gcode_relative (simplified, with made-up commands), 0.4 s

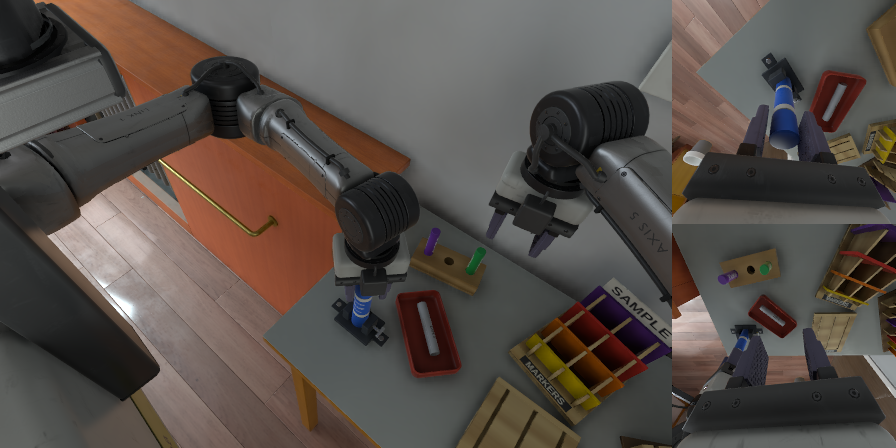R 539 -154 240, 0 0 -100, 26 -97 0, 45. L 390 -34 129, 1 0 -100, 77 -64 0, 37. Base. Camera 148 -204 650, 44 43 -79, 72 -70 2

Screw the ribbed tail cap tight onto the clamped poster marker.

T2 G91 G1 X0.0 Y0.2 Z-0.3 A0.1 B-0.1 C17.7 S20.2
